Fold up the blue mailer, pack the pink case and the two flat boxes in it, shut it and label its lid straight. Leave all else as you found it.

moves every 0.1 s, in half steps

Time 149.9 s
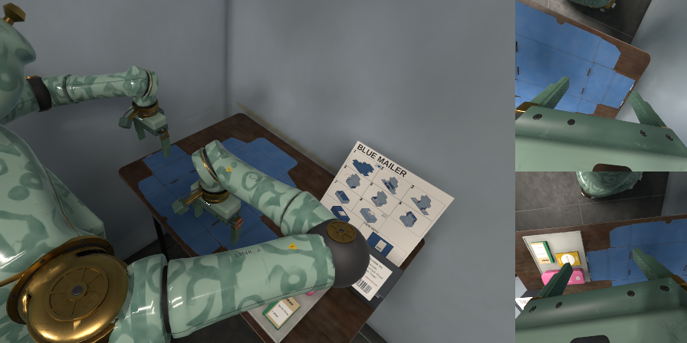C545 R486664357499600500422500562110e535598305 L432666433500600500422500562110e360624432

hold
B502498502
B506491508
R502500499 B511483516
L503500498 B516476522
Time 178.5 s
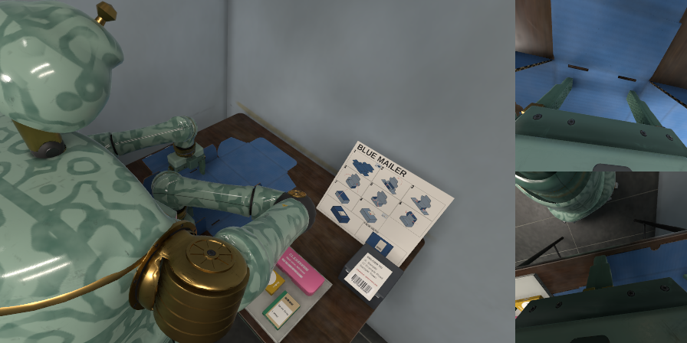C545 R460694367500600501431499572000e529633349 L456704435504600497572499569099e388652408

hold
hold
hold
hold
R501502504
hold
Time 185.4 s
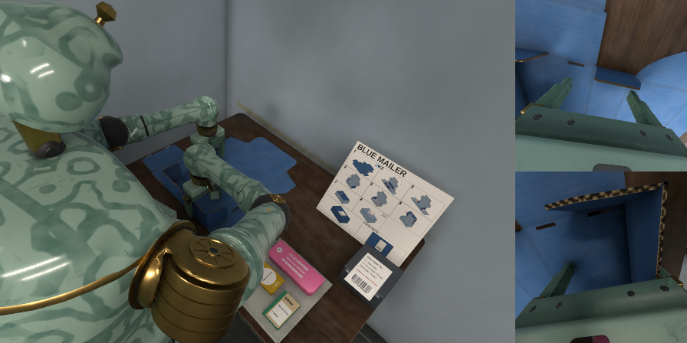C545 R472705407501600502428502430104e517640352 L473697453502600496572501570100e413638413

L489502548
L470502538
L466502514
L472498489
L474486477501500501500
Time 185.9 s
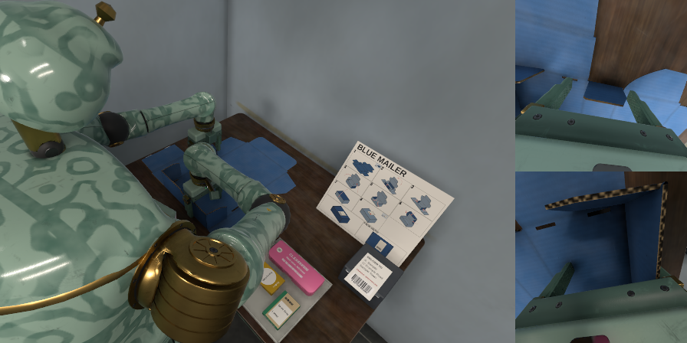C545 R472705407501600502428502430104e517640351 L467696459500600500572500570100e410638414

L476476479
L474474477
L472476475
L470480470
L470484468
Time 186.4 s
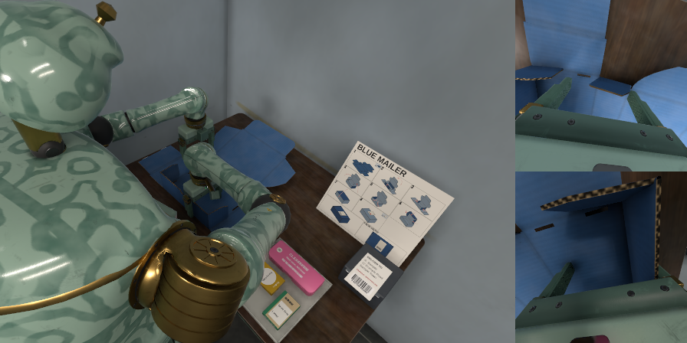C545 R472705407500600502429502430104e517640351 L462688453501600502571498570102e399641415

L467490468
L466494466
L466502463
L467508465
R503520497 L470514468
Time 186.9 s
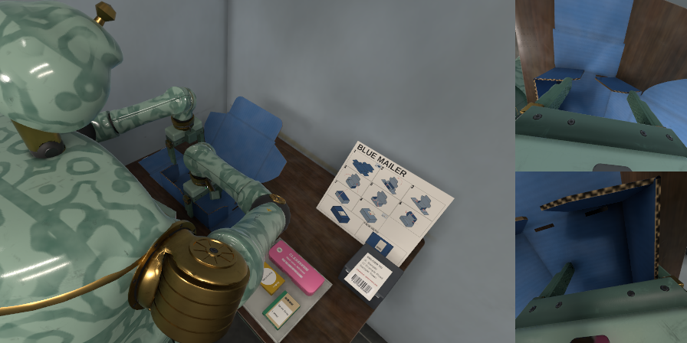C545 R472705407500600502429502430104e517640351 L454684445502600503571497570101e387643415

L473518470
L477520475
L480522477
L489522483
L496522490493500504479
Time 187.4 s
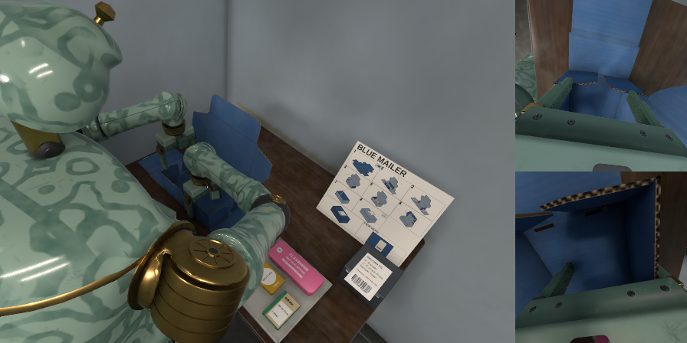C545 R472705407500600502429502430104e517640351 L449685439502600503571497570100e380645414

L500522494
hold
R501502501500500500500 L501502504501500499506
hold
hold
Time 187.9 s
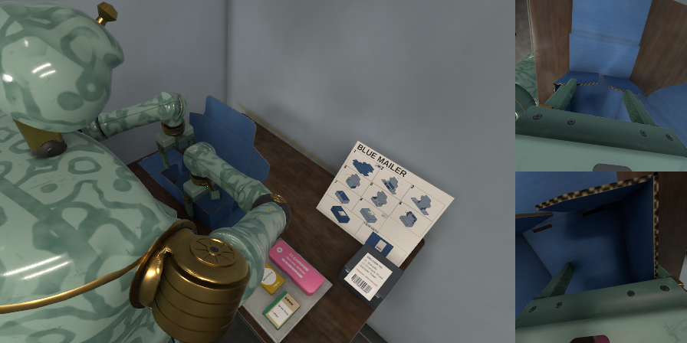C545 R472705407501600502429502429105e517640351 L449686439502600503572497570085e380645415

hold
L500506497
R500506500 L500508497497500503500
R500512500 L499512496493498504500
R501516499 L497516494493498504494
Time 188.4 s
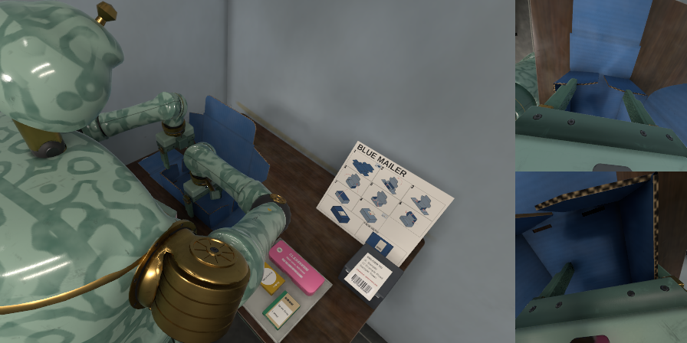C545 R472705407500600502429502429105e517639351 L448686439501600502571498570084e380644415

L497518497
L497520497494500503495
L497522497
L497520497
hold
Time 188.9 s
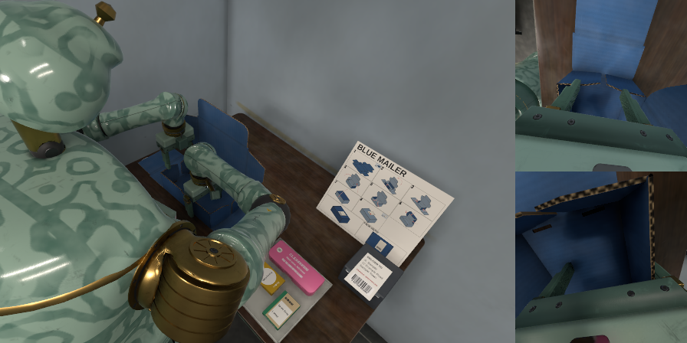C545 R472705407500600502429502429105e517640351 L448686438500600499571501570072e381644415

hold
R499494496500500500506
R494472492
R491446494
R491430494
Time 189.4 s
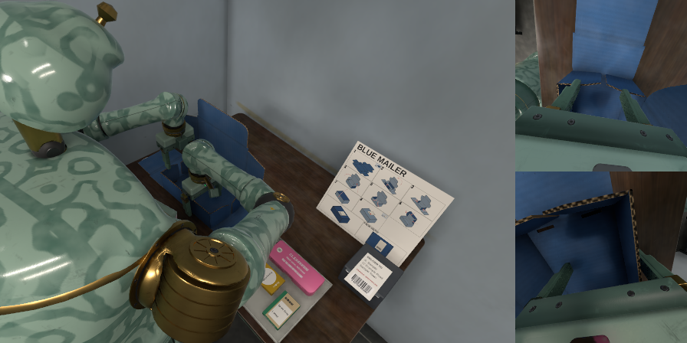C545 R471699406500600502429502429110e519637352 L448686438500600499571501570072e381644415

R494418494
R501410490499504501500
R524412482507514507500
R549424473518526516500
R580452459528540517500
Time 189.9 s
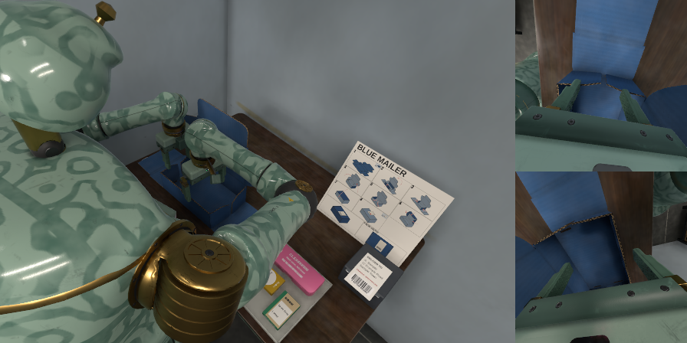C545 R475678401496599510423503437110e532627350 L448686438500600499571501570072e381644415

R602478446531552514460
R610496437527564510460e597518377
R610506435517572506460e575510385
R610514435500580503460
R606520436487588504460
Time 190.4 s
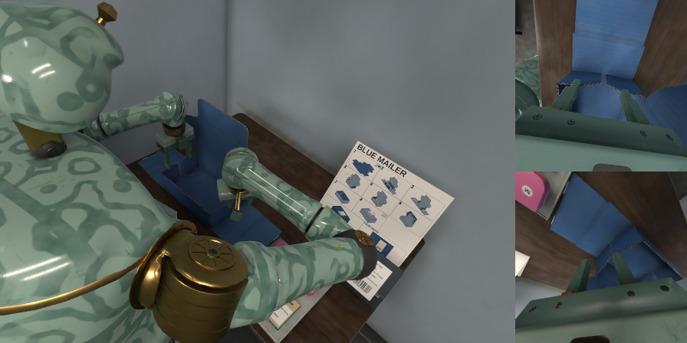C545 R502676385502596530401505491029e555628321 L448686438500600499571501570072e381644415

R597538442475594509471
R583554447468594516500
R559574460468584518500
R532584473475568517500
R514584486484540510500
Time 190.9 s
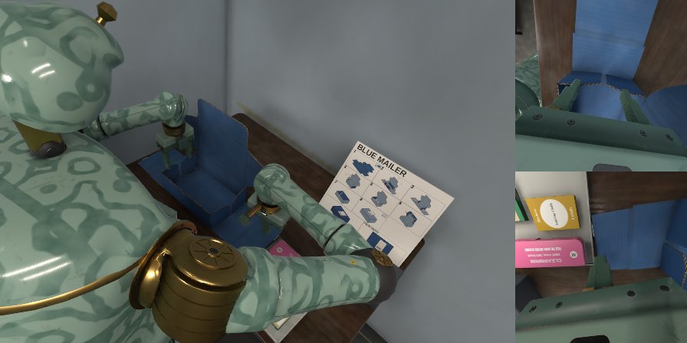C545 R520691373502600502422500562000e558629312 L448686438500600499571501570072e381644415

R506574494
R501554499
R501532499
R513514490
R524506482
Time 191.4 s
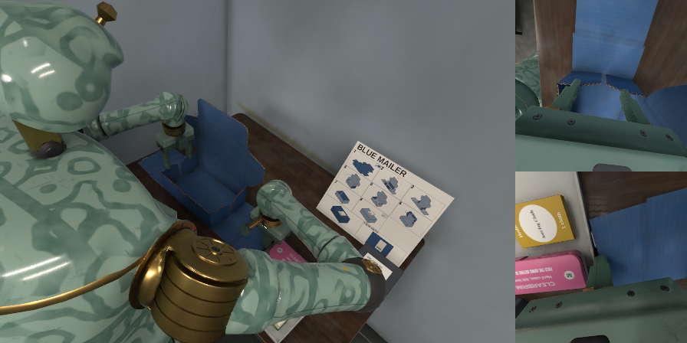C545 R522703371500600500426500567000e556634310 L448686438500600499571501570072e381644415

R518504484
R508506494
R501510501
R500512503
R492508509
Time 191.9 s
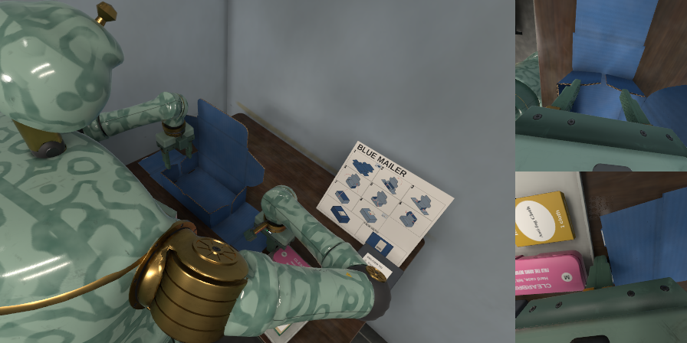C545 R525705369500600500426500567000e557634307 L448686438500600499571501570072e381644415

R484506513
R483506514 L499520499
hold
hold
R494500506 L500522497
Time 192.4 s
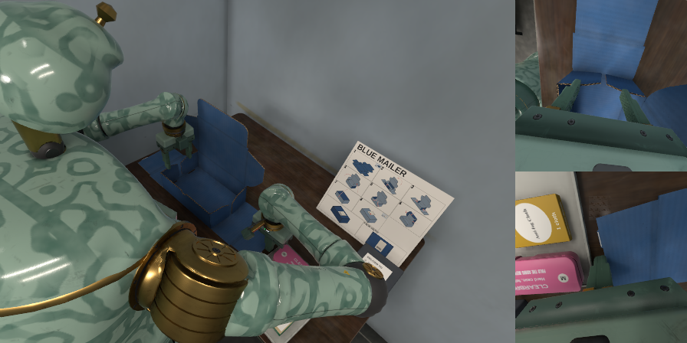C545 R523705370501600499426501567000e556634309 L448686438500600499571501570072e381644415

R494492506 L501522496
R493478507 L503522494
R489464511501500504500 L504524493
R483454517506500508500 L506524491
R476448524510500513500 L506526491
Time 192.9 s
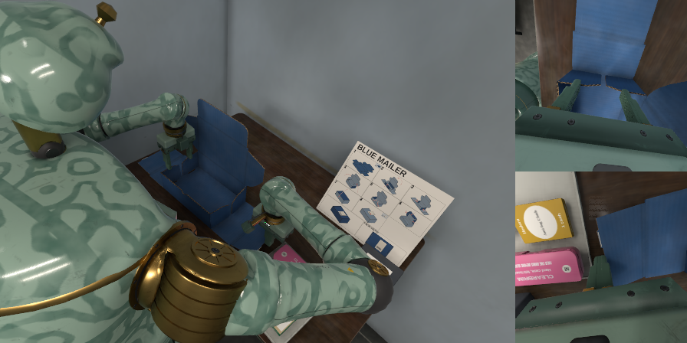C545 R522697371498600501426499567000e558632310 L449686437499600500571501570072e381644415

R466450531516500518500
R459460538521500524500
R451480547526500528500
R444500551526500528500
R452518543517500520500
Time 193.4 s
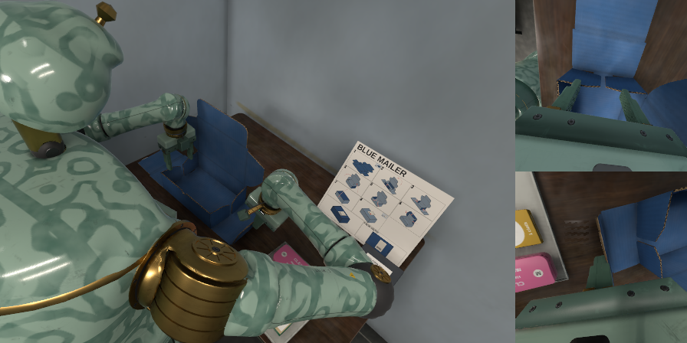C545 R511691381479596519429472564000e558632308 L449686437500600499571501570071e382644415

R468532530
R483544514
R496546504
R497514503497500497500
R490474510494500494500
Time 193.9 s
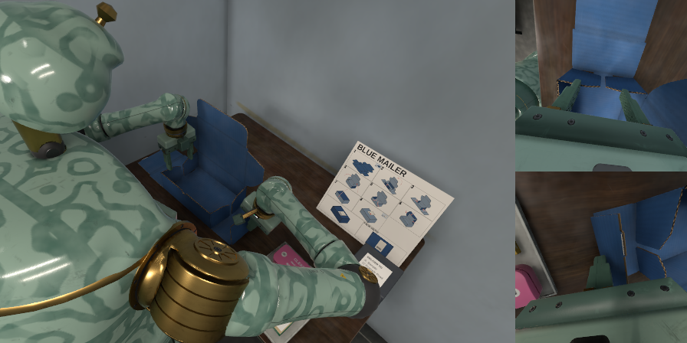C545 R509697384478596519429471564000e554638310 L449686437500600500571501570071e382644415

R476446524493500490500
R465440535490500487500
R451442547487500484500
R442452555484500482500
R434468561484500482500
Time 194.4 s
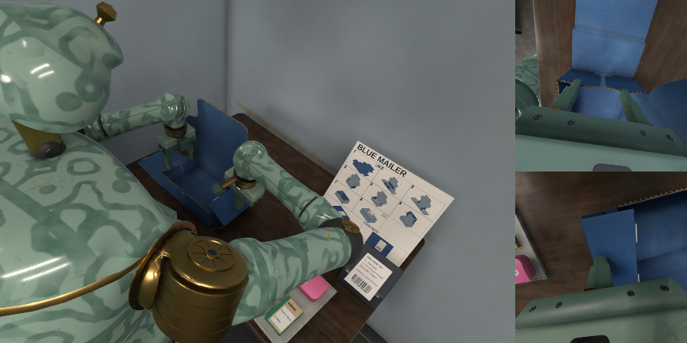C545 R497684393490599508426488566000e549630330 L449686437500600500571500570072e382644415

R432482562487500484500
R444496554489500486500
R456506541493500487500
R468518535503500483500
R472530534513500479500
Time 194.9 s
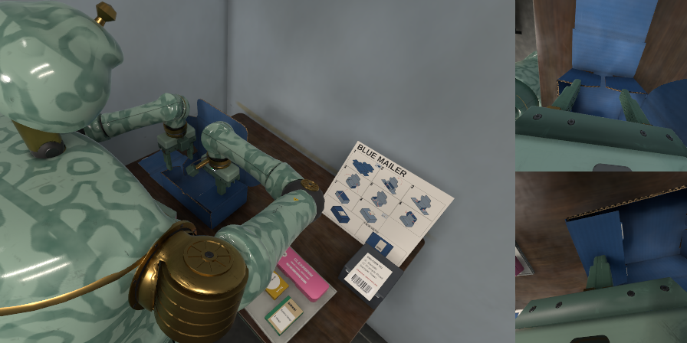C545 R485685405505600502426502567000e532625351 L449686437500600500571501570072e382644415

R480544528517500474500
R490552518518502476500e463532506
R504552504518502476500
R518546493518502476500
R525536486518500476500
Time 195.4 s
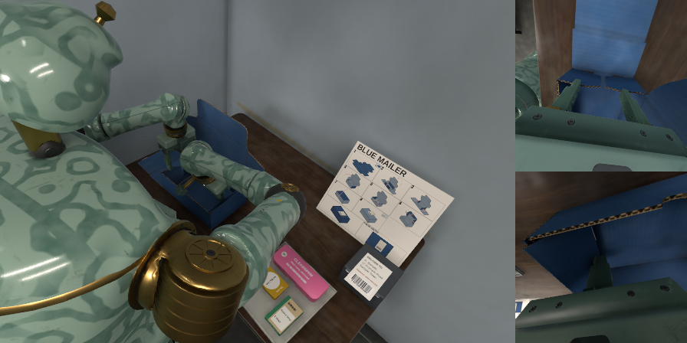C545 R485697407527595517428508569000e524631353 L449686437500600499571501570071e382644415

R530526484517502477500
R528514486515502476500
R530508487514504477500
R525504489510502484500
R525502489
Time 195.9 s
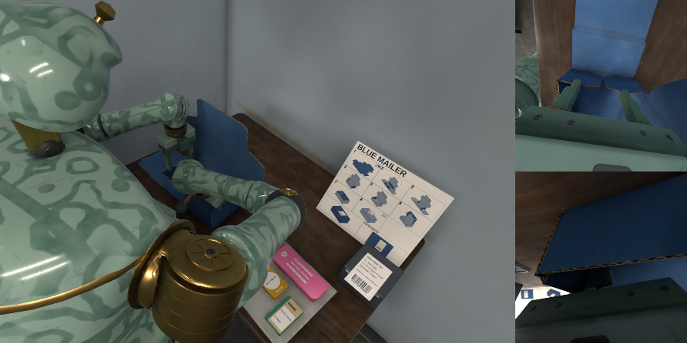C545 R490699404542586528430511571000e525634351 L449686437500600499571500570071e382644415

R520506491
R517512494
R513516496
R513522496 L494526500500500503500
R510526496
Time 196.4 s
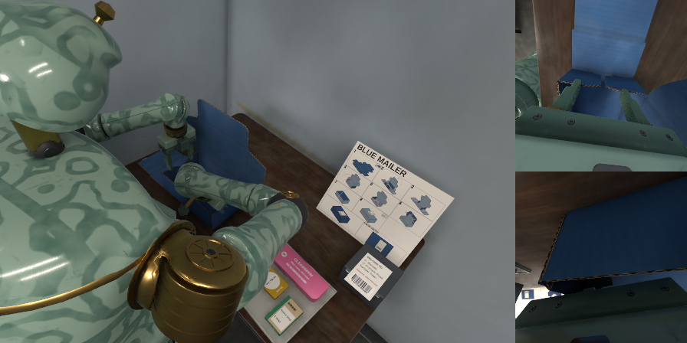C545 R491701403543586528430511571000e526635350 L450686437500600499571500570071e382644415

R510526496
R510528496
R510528499
hold
R510524499
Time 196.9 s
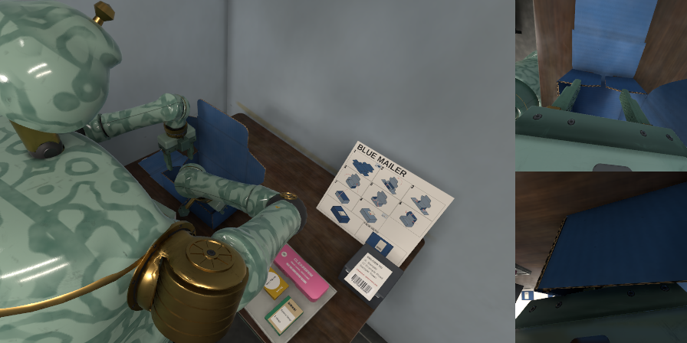C545 R491702403543586527430512571000e525635350 L450686437500600499571501570071e382644415

hold
hold
hold
hold
R508520500
R506518500 L496522499
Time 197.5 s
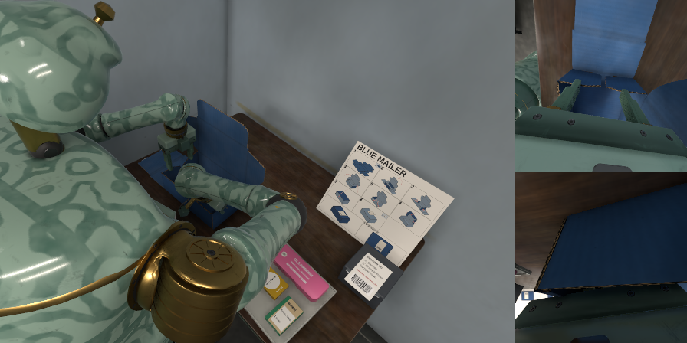C545 R491702403542587526430513571000e525636350 L450686437500600499571501570071e382644415

L494506500
L490488501
L477476511
L466468526500498497500
L453474538497488494500
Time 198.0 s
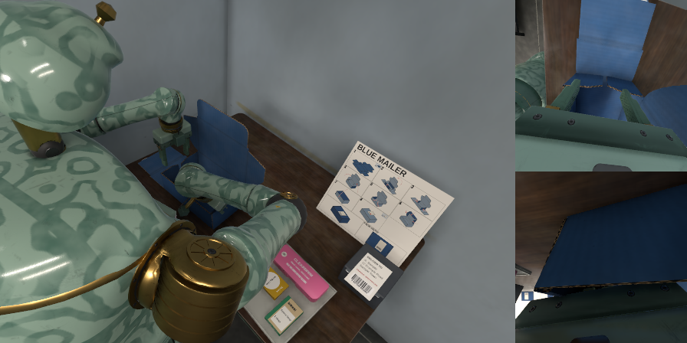C545 R491702403542587526430513570000e525636350 L445682439500600499571501571073e378641417

L449482545494472486460e449494494
L445494550493450476460e435506480
L441502554494430469460e424512469
L439512555497418472462e425512465
L442520555501416479500e438512466
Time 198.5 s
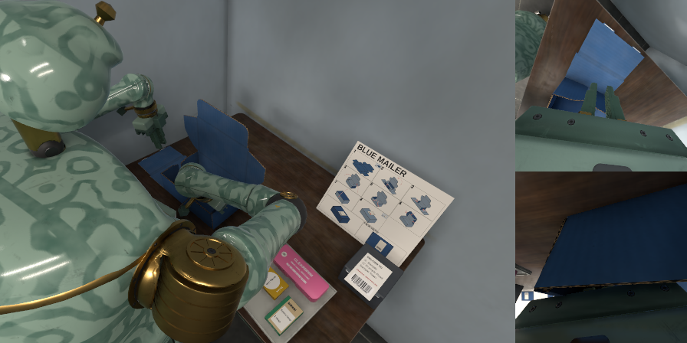C545 R491702403542587526430513571000e525636350 L430681452521598500528494596001e360642412

L446530554503416492500e460510475
L451536552500416503500e484506487
L453540550494416514500e511502503
L459544544486420520500
L469550534480424523500
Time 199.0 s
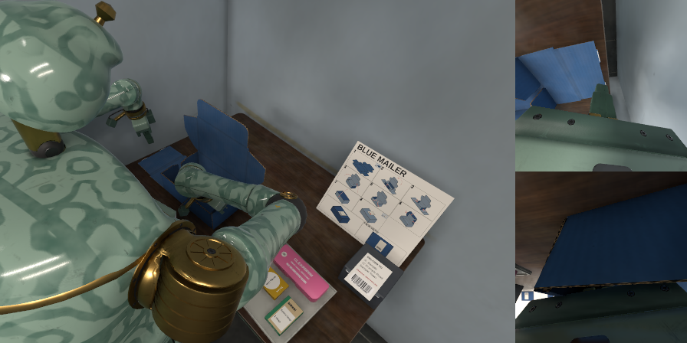C545 R491702403542587526430513571000e525636350 L417690466513599510455496589000e358643410

L479552524477432520500
L490550513483452514500
L497548503489474509500
L501540499496488504500
L503530500499496501500
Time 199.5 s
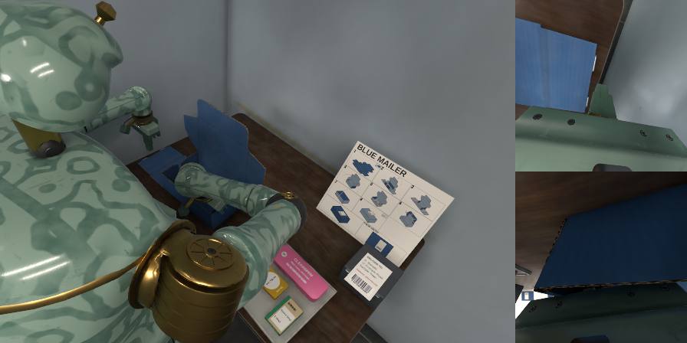C545 R491702403542587526430513571000e525636350 L414702469500600499425500566000e369644413

L503524500
L503518500
L511512491
L518508484
L520508483
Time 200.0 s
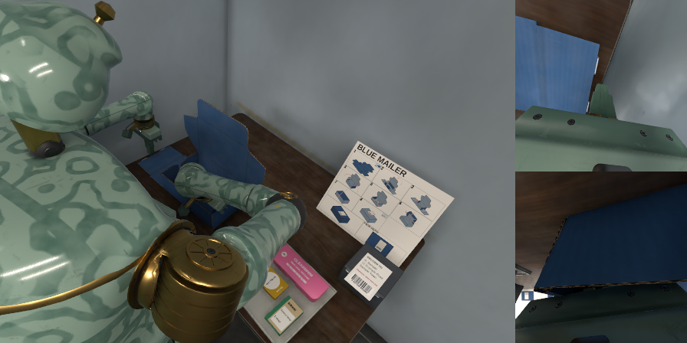C545 R491702403542587526430513570000e525636350 L415705468499600500424499566000e370645412

hold
hold
hold
L511506491
L516504487
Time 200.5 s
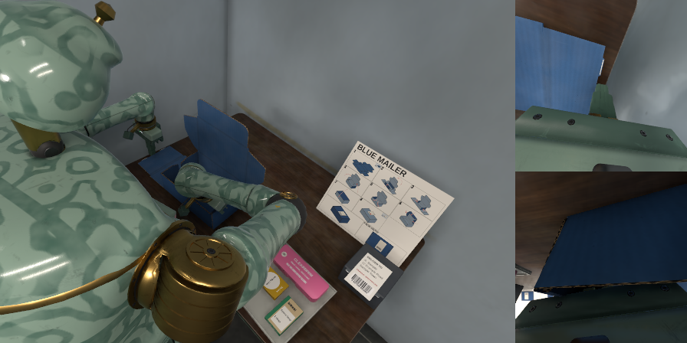C545 R491702403542587526430513570000e525636350 L417705467499600500424499566000e370646412

hold
hold
L510500493
L508494494
L510482493
L513470490
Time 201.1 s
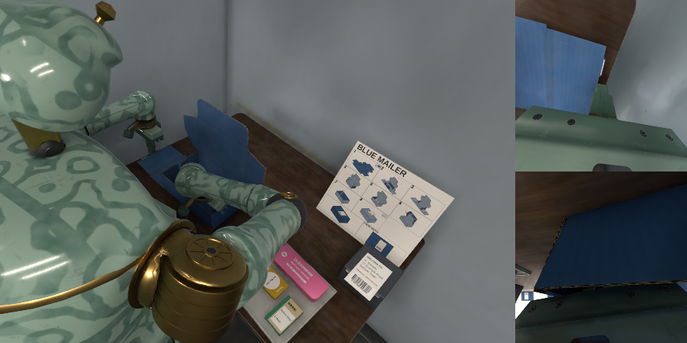C545 R491702403542587526430513570000e525636350 L417703466499600500424499566000e369645412

L520458486494502494500
L527450482489502489500
L535452473483500480500
L542460466477500475500
L554478457474500472500
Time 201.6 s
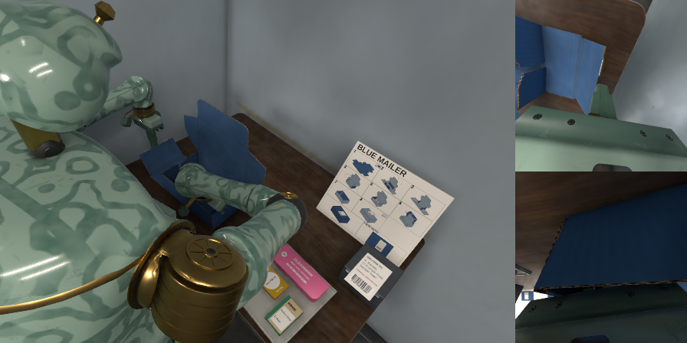C545 R491702402542587526430513570000e525636350 L423691461512599488426517565000e367642414

L559500452474500472500
L548518460483500480500
L532532473e517528483
L517546486
L504548496
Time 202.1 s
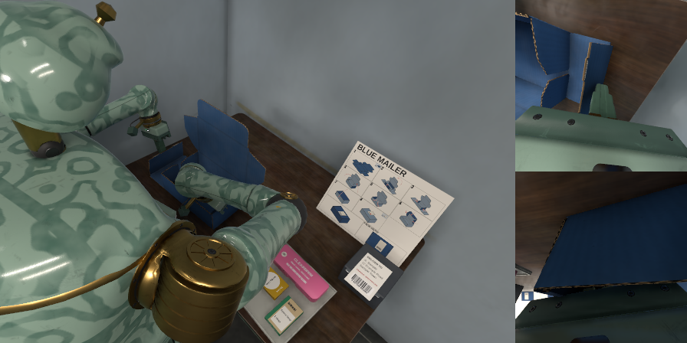C545 R491702402542587525430513570000e525636350 L432698453523595479428531562000e371647411

L503516497503500503500
L511476491506500506500
L525448480509502511500
L538440470511502514500
L552444459513500516500
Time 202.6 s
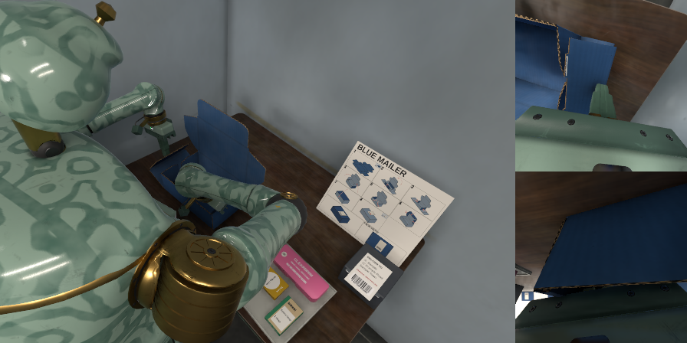C545 R491702402542587526430513571000e525636350 L437689449514598486426520564000e371645413

L562454452513500516500
L569470445513502516500
L571486443513502516500e557498508
L562498452511502514500
L548508463510500510500
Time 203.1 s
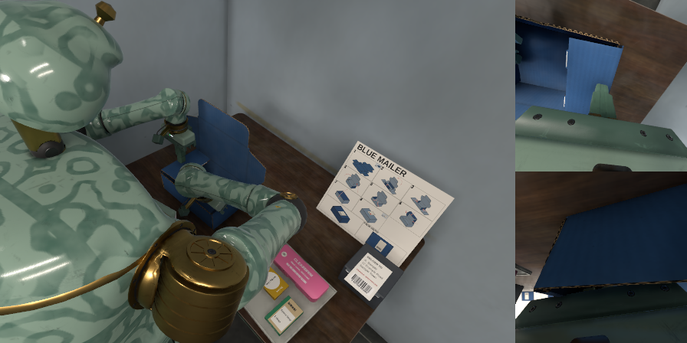C545 R491702402542587526430513571000e525636350 L452683435501600498425502566000e382643416

L540522472516500501500
L538534473523500491500
L531546480527500487500
L520552491525500486500
L503552506525498486500
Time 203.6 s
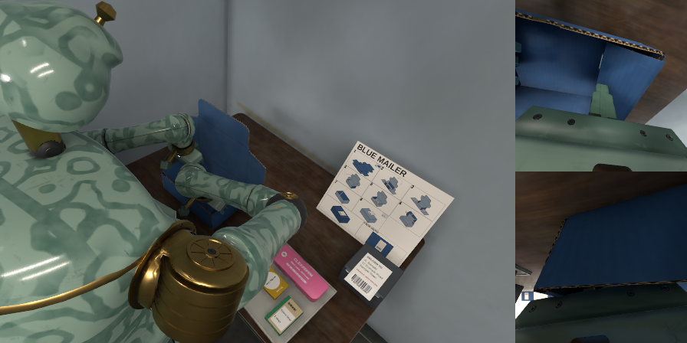C545 R491702402542587526430513570000e525636350 L459693431509598518424495565000e385651410

L489546517527498487500
L480536523528498486500
L477526526528498486500
L477514528527498487500
L477508528525496489500
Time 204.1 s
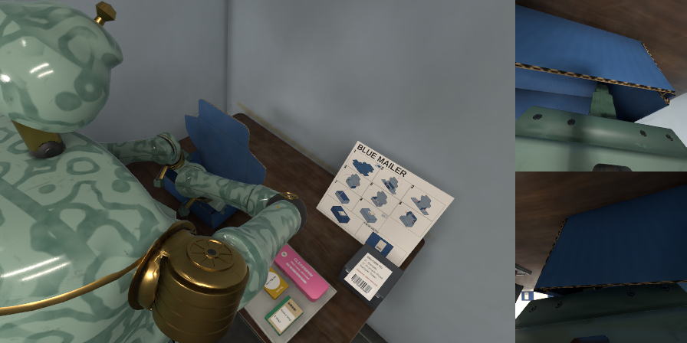C545 R491702402542587526430513570000e525636350 L456700436521589540422490562000e373655403

L477502526517498494500
L477500523
L483504520
L486510517
L487514516
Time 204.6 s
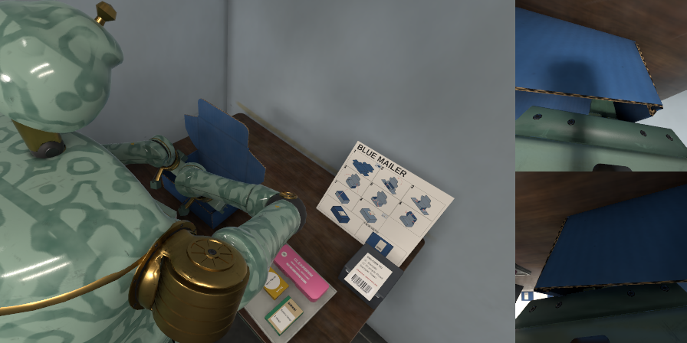C545 R491702403542587525430513571000e525636350 L453700438523587544422489561000e369655403

L487520516
L489526514
L489530514501498501500
L490532513
L490532513
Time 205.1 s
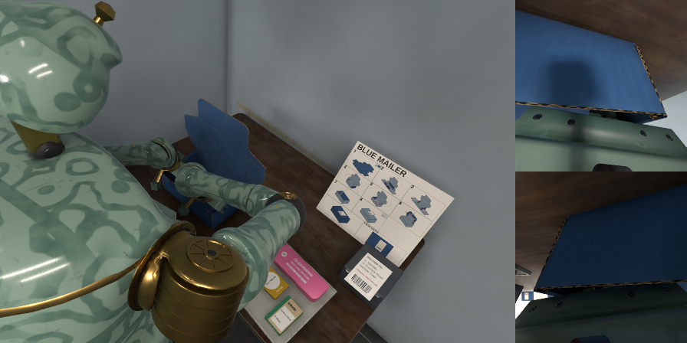C545 R491702403542587525430513571000e525635350 L453702438522586545421488561000e369656402

L490532513
hold
hold
L490528513
hold
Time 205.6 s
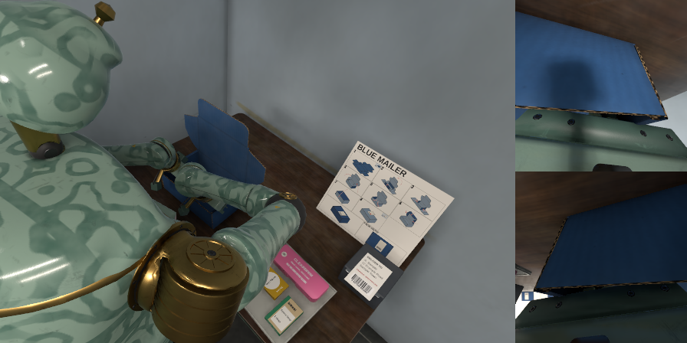C545 R491702403542587525431513571000e525636350 L453702438521587545422488561000e370656402

R504510499 L490522510
R496486501 L493498501
R486460503 L496470493
R487442501e503470514 L500436492
R493440499 L497416489501504504500
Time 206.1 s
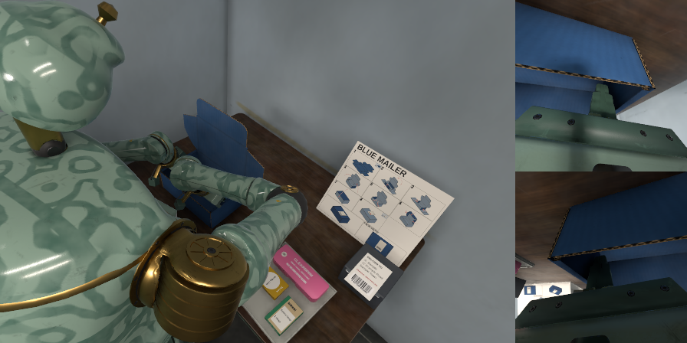C545 R489694403543586527431512571000e525633352 L452694437521587545421488561000e369655403

R499440499 L490406493499518535500e540460551
R500436497500502500500 L480402500497534562500e558428580
R506430491 L455406514502550549500
R513428482500500500500 L428422521497558517500
R523444469497492500500 L419452519486552477500
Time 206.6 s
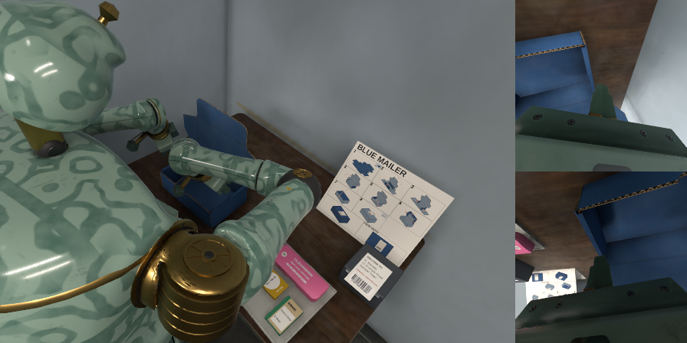C545 R490676400543586528430511571000e530622354 L441672439512591539455470584000e368641415

R537466457494484500500 L431472516473544448500
R549486445489468503540 L453478516479532448500
R555502431482446504540 L477480511493516470500
R558516422477430506540
R556526418476424507524
